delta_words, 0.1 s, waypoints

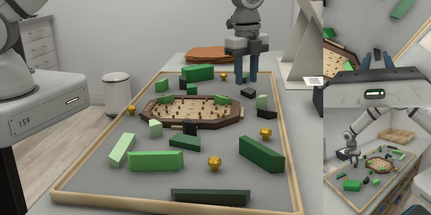R 217 279 916, 0 100 0, 93 0 38, 36. Camera 340, -2 35 93, 100 7 0

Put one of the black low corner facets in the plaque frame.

R down 16
